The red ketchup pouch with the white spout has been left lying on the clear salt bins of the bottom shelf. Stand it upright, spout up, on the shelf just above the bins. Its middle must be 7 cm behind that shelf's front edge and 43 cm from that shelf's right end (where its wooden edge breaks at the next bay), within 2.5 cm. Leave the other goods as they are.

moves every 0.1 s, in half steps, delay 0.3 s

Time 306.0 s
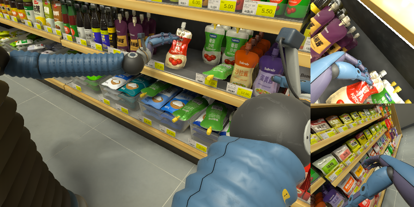C535 R575551336532526591594500467116t515473639i523611642m506611642r489611637e452567210 L519580485594483529530500404002t515479646i520466639m506460642r490455637e359574426

L492496483502516492500
L494496489502512495500
hold
hold
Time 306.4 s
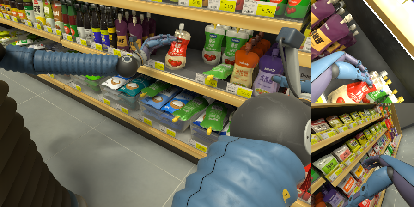C535 R575551336532526591594500467116t515473639i523611642m506611642r489611637e452567210 L517580481596477516516500401002t515479646i520466639m506460642r490454637e354571431

hold
hold
hold
hold
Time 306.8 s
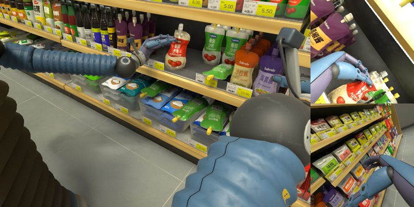C535 R575551336532526591594500467116t515473639i523611642m506611642r489611637e452567210 L517580480596476513514500401002t515479646i520466639m506460642r490454637e354570433

hold
hold
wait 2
L496494498
L493494497
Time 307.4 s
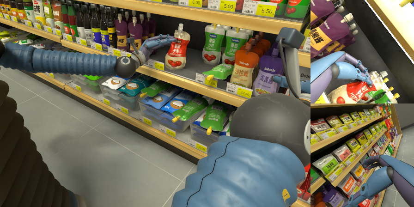C535 R575551336532526591594500467116t515473639i523611642m506611642r489611637e452567210 L517580480596476513514500401002t515479646i520466639m506460642r490454637e354570433

L489496495
L489496495
L491494496
L494494495
hold
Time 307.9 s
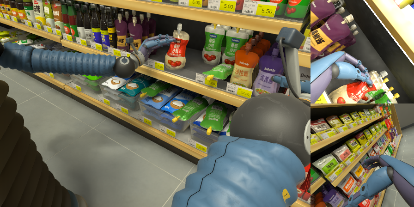C535 R575551336532526591594500467116t515473639i523611642m506611642r489611637e452567210 L516580480596476513514500401002t515479646i520466639m506460642r490454637e352570433

hold
hold
L498496499i500501499m499503498r500500499
L497496497t501499500i502489502m500492500r500492501
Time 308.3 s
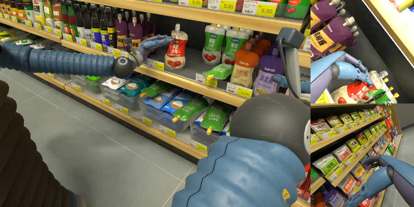C535 R575551336532526591594500467116t515473639i523611642m506611642r489611637e452567210 L515580479596476513514500401001t515479646i520466639m506460642r490454637e351570432

L498496495t500506499i504471505m500477501r500486501
L499496493t500510498i502471503m500473501r500482500
L500496491t500510498i501473500m500482498
L500496491t500505499i499485499m500488499r500488500
L500496491i500493500m500495499r500492500
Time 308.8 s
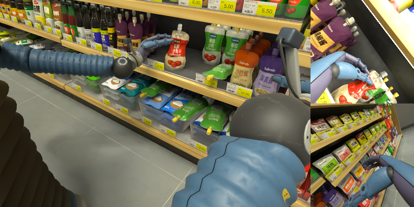C535 R575551336532526591594500467116t515473639i523611642m506611642r489611637e452567210 L515580478596476513514500401030t515484645i524441643m506438643r490440638e351570432

L499496493i500499501
L501496494m500501500
L501496494m500501500
hold
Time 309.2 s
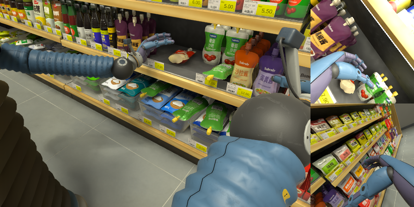C535 R575551336532526591594500467116t515473639i523611642m506611642r489611637e452567210 L515580477596476513514500401046t515489644i523427642m506427642r490428637e351570431

hold
hold
hold
hold
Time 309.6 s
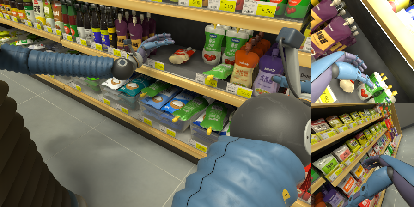C535 R575551336532526591594500467116t515473639i523611642m506611642r489611637e452567210 L515580476596476513514500401046t515489644i523428642m506428642r490427637e351570431

hold
hold
hold
hold
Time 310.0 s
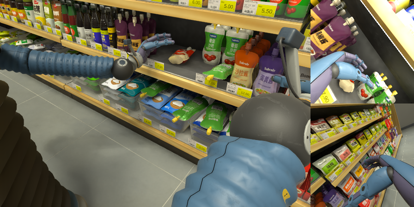C535 R575551336532526591594500467116t515473639i523611642m506611642r489611637e452567210 L515580476596476513514500401046t515489644i523428642m506428642r490427637e351570431

L501496503499496502500t500503500i500499500m500498501r500498500
L504498506498494505500t500506499i500495499m500495500r500495500
L507500510498490510500t500509499i500492500m500492500r500492500
L509500513497484512500t500510499i500490500m500490500r500490500
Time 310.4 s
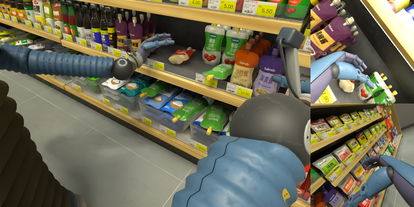C535 R575551336532526591594500467116t515473639i523611642m506611642r489611637e452567210 L515580477596476514515500401047t515489644i523428642m506428642r490427637e351571430

L512500517496482514500t500511498i500489500m500489500r500489500e528518473
L513502515496482514500t500511498i500489500m500489500r500489500
L512502517496482514500t500510501i500489500m500489500r500490500
L512504517495482515500t500511499i500490500m500489500r500490500
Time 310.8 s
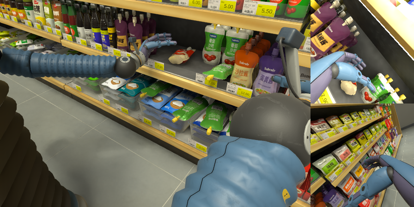C535 R575551336532526591594500467116t515473639i523611642m506611642r489611637e452567210 L517582480596485524524499403070t515501643i523416642m506416642r490415637e355574425

L512502517495484515500t500510499i500490500m500489500r500490500
L514502517495484515500t500512498i500490500m500490500r500489500
L514504517495484515500t500511498i500489500m500490500r500489500
L514502517496482514500t500510497i500491500m500491500r500491500
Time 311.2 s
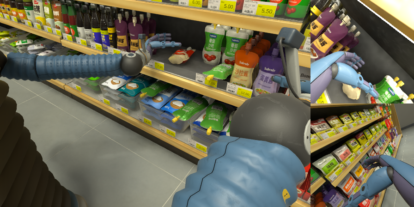C535 R575551336532526591594500467116t515473639i523611642m506611642r489611637e452567210 L520584484593496536536499407098t515514642i523402642m506401642r490401637e362577420

L512504517493482515500
L514504517493484515500
L513502519493486515500r500499500
L514504517493486515500
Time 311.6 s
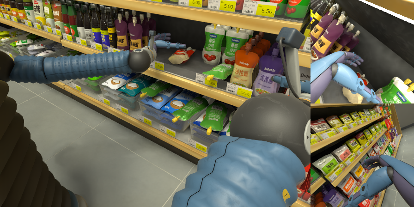C535 R575551336532526591594500467116t515473639i523611642m506611642r489611637e452567210 L522586489588507548548500412116t515526639i523390642m506390642r489389637e370579416

L514504517492484514500
L513504519492484514500
L513504519492486514500
L513504519492486514500e547498499
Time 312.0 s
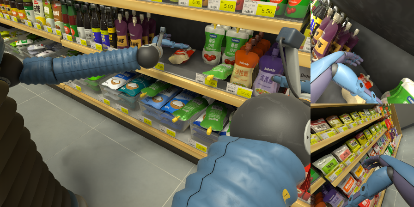C535 R575551336532526591594500467116t515473639i523611642m506611642r489611637e452567210 L525589494581519556557501418116t515527639i523390642m506389642r489389638e379581414

L513504519492486514500
L513504519492486514500
L515506520490488513500
L515504520490488513500
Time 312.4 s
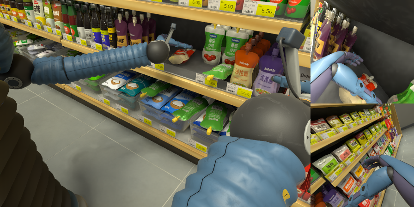C535 R575551336532526591594500467116t515473639i523611642m506611642r489611637e452567210 L528591498572530562565502424116t515527639i523390642m506389642r489389638e388580413

L515504520491486516500
L513504519492486514500
L510504516493490510500
L507502510494492508500
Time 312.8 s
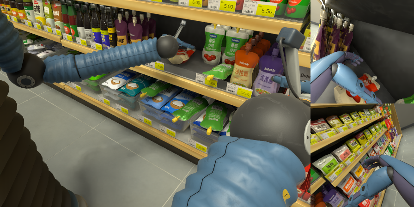C535 R575551336532526591594500467116t515473639i523611642m506611642r489611637e452567210 L531594503562542566572504430116t515527639i523390642m506389642r489389638e399579412

hold
L500496500
hold
hold
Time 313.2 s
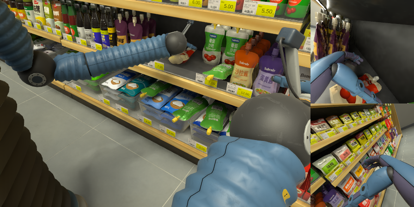C535 R575551336532526591594500467116t515473639i523611642m506611642r489611637e452567210 L532595506555548568575505435116t515527639i523390642m506389642r489389638e406578412

L502498501497500503500t501498501i500501500m500501500r500502500
L503500503493500506500t500496502i500504500m500505500r500505500
L504504506489500510500t500496502
L507508508484500515500t500497501i500504500m500505500r500505500
L508508510479498517500t500496501i500504500m500505500r500505500
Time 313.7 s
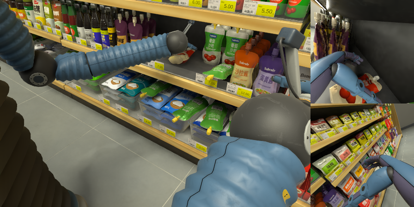C535 R575551336532526591594500467116t515473639i523611642m506611642r489611637e452567210 L532596506554551567575505434116t515525639i523391642m506391642r489391637e407578412

L508510510478498519500t500494501i500504500m500505500r500505500
L509512509481498518500i500504500m500505500r500505500e538484513
L507514510481500518500t500493501i500504500m500505500r500505500
L505514509479500517500t500494503i500504500m500505500r500505500
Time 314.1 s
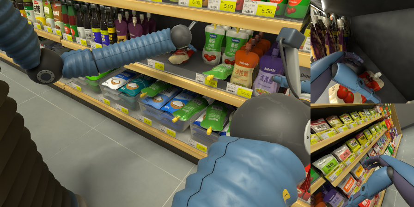C535 R575551336532526591594500467116t515473639i523611642m506611642r489611637e452567210 L534600508547566559575505434108t515520641i523397642m506398642r490398637e414576413

L506514507482498516500t500490501i500504500m500505500r500505500
L505508504486498511500t500492499i500505500m500505500r500505500
L503504503492500507500t500496497i500505500m500505500r500505500
L502498501496500505500t500503501i500505500m500505500r500505500
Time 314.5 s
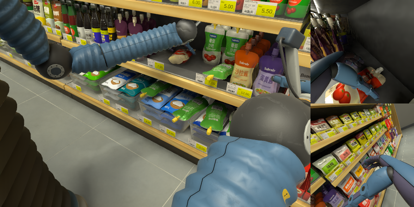C535 R575551336532526591594500467116t515473639i523611642m506611642r489611637e452567210 L535605509538578549575505434092t515510644i523402642m506404642r490404637e421573416

Lt500503500i500505500m500505500r500505500
Lt500500499i500505500m500505500r500505500
Lt500496497i500505500m500505500r500505500
L498496499t500495499i500505500m500505500r500505500
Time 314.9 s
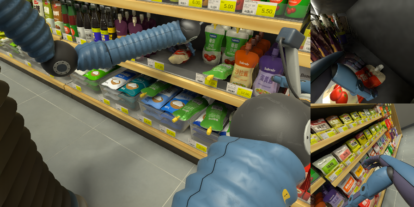C535 R575551336532526591594500467116t515473639i523611642m506611642r489611637e452567210 L535606510534582546575505434086t515511644i523408642m506411642r490410637e424572416

Lt500496500i500505500m500505500r500505500
Lt500495501i500505500m500505500r500505500
Lt500495501i500505500m500505500r500505500
Lt500495501i500505500m500505500r500505500
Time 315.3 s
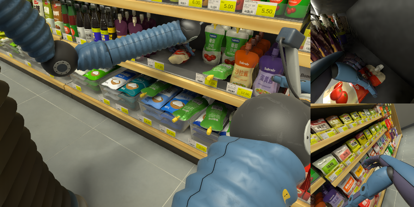C535 R575551336532526591594500467116t515473639i523611642m506611642r489611637e452567210 L535606510534582546575505434075t515506641i523415642m506417642r490417637e424572416

Lt500495501i500505500m500505500r500505500
Lt500495501i500505500m500506500r500505500
Lt499495501i500505500m500506500r500505500
Lt499495501i500506500m500506500r500505500
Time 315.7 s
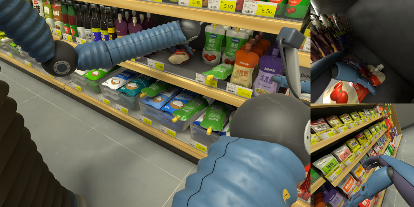C535 R575551336532526591594500467116t515473639i523611642m506611642r489611637e452567210 L535606510534582546575505434065t515501642i523421642m506422643r490423637e424572416

Li500506500m500506500r500505500
Lt500495501i500506500m500507499r500505500
Li499507500m500507499r500505500
Lt499500500i499507499m500507499r500505500
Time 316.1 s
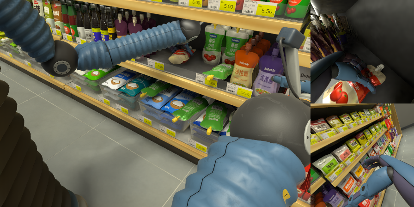C535 R575551336532526591594500467116t515473639i523611642m506611642r489611637e452567210 L535606510534582546575505434058t515499643i524426643m506427643r490430637e424572416

Lt500501500i499507499m500506499r500505500
Li500507499m500506499r500505500
Lm500506499r500505500
L499496497t499500500i500506500m500506500r500505500
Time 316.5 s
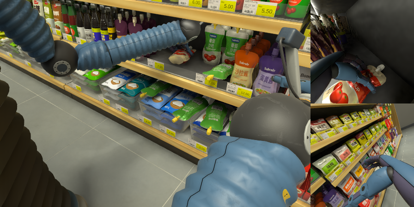C535 R575551336532526591594500467116t515473639i523611642m506611642r489611637e452567210 L535606510534582546575505434053t515500643i523431643m506433643r490436637e424572416

Li499506500m500506500r500505500
Li499507499m500506499r500505500
Lt500499500i499508499m500507499r500506500
Lt500499500i500508499m500506499r500506500
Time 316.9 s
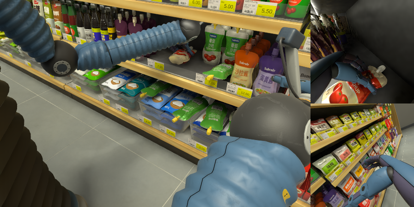C535 R575551336532526591594500467116t515473639i523611642m506611642r489611637e452567210 L535606510534582546575505434050t515502642i524435643m506439643r490442638e424572416

Li500507499m500506499r500506499
Li499508499m501506499r500506499
Lt499500500i499508499m501506500r500506499
Li499508499m500506500r500506500
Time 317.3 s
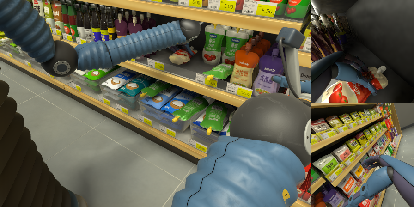C535 R575551336532526591594500467116t515473639i523611642m506611642r489611637e452567210 L535606510534582546575505434045t515503642i524441643m505445642r490448638e424572416

Li499508499m500506500r500506500
Lt500499500i499509498m500507499r500506499
Lt500499500i499509498m500507499
Lt500499500i499504498m500504499r500503499
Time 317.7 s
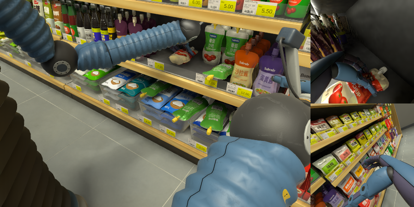C535 R575551336532526591594500467116t515473639i523611642m506611642r489611637e452567210 L535606510534582546575505434042t515506642i524446644m506451643r490455639e424572416

Lt500492502i498506497m499502498
Lt500485504i498509496m499503498
Lt500480504i497512495m499505497
Li498511495
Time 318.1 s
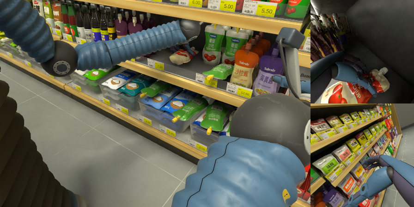C535 R575551336532526591594500467116t515473639i523611642m506611642r489611637e452567210 L535606510534582546575505434039t515506641i523449643m506455643r489457638e423572416

Lt500484503i498510496m500506498
Lt500485503i498509497m500507498
Lt500485502i498509497
Lt500485502m500507497
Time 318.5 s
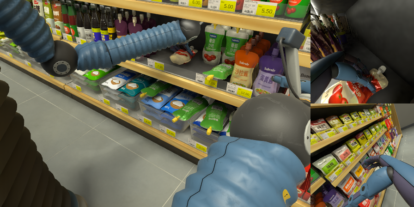C535 R575551336532526591594500467116t515473639i523611642m506611642r489611637e452567210 L535606509535582546575505434027t515498644i522455641m505456642r489456638e424572416

Lt500484502i499508497
Lt500484502i498508497
Li498508497
Lt500484502i498508497
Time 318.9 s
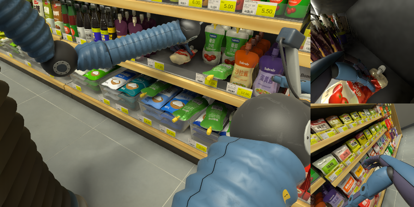C535 R575551336532526591594500467116t515473639i523611642m506611642r489611637e452567210 L535606509535582546575505434022t515495644i523459641m506459642r489456639e424572416

hold
Lt501484502
hold
hold
Li497507496
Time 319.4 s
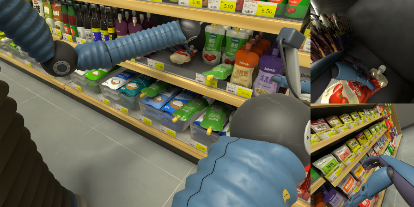C535 R575551336532526591594500467116t515473639i523611642m506611642r489611637e452567210 L535606509535582546575505434019t515493644i523461641m506459642r489456639e423572416

hold
hold
hold
hold
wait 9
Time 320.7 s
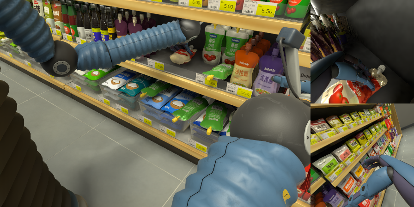C535 R575551336532526591594500467116t515473639i523611642m506611642r489611637e452567210 L535606509535582546575505434018t515493644i523461641m506459642r489456639e423572416

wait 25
L496496498503500497500
L495492498507500494500
L493486497511502490500
L494482495516502485500
L492480494519502482500t500485502
L491478491519504482500
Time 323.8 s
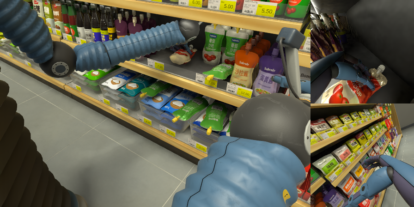C535 R575551336532526591594500467116t515473639i523611642m506611642r489611637e452567210 L535605509539578549575504434017t515492644i522462641m506459642r489456639e421573415

L490476493517504482500
L488478492517504482500
L486476492518506480500t500488500e454510503
L487478490518508480500t500490500i499502499
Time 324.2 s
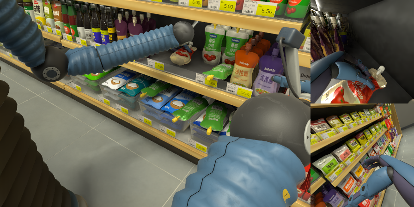C535 R575551336532526591594500467116t515473639i523611642m506611642r489611637e452567210 L534601508548568556574504433013t515489645i522462640m506460642r489457638e413576413

L487478490518508480500t500491500
L486478487518510480500t500491500
L485478489516510479500t500491500
L485478489515512481500
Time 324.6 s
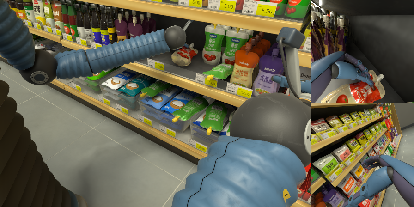C535 R575551336532526591594500467116t515473639i523611642m506611642r489611637e452567210 L532596507559552562571502430004t516482646i521466638m506460641r489458638e403578413

L485478489515514481500t500491500
L483478488515514481500
L483480484514516480500
L484480482511518481500
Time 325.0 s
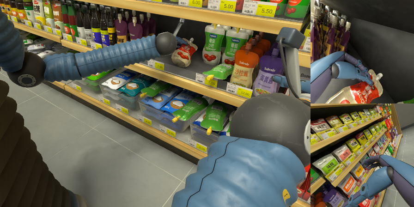C535 R575551336532526591594500467116t515473639i523611642m506611642r489611637e452567210 L530592505570536562566501425002t515480645i521466639m506461641r489458638e392580414

L483480479510518483500
L483480479512518483500
L483482479509518484500e451492520
L483484479507518485500
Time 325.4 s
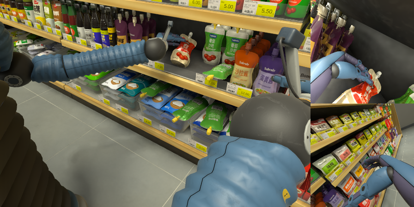C535 R575551336532526591594500467116t515473639i523611642m506611642r489611637e452567210 L527588501581520555556500417001t515479645i521465639m506460641r489458638e381580416

L484486477507518485500
L484488477507518485500
L487490476506518487500t500492501
L487494476506518487500
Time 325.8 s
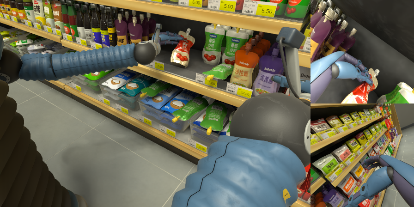C535 R575551336532526591594500467116t515473639i523611642m506611642r489611637e452567210 L524584496589508545545499411001t515479645i521465639m506461641r489458638e370578419

L488494479506516487500
L487494481505516489500t500504498i502495502m500496502
L493494486t500501498
L496496494
